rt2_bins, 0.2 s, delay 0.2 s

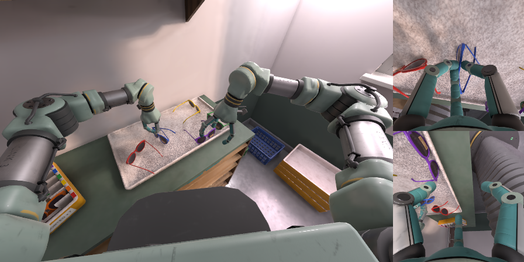R 447 -116 177, -10 33 -94, -97 20 17, 96, tips 0 -56 147, 48 28 147, -49 28 146. L 584 164 68, -3 2 -100, 95 -30 -3, 7, tips 0 14 147, 10 -2 146, 0 -10 142. Base. Camera 105 -9 597, 65 -7 -76, -10 -99 0

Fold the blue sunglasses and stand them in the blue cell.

0 128 128 128 128 128 128 83 128 128 128 128 128 128 128 128 128 129 129 128 128 128 90 205 128 135 129 133 123 129 118 127 130 128 128 128
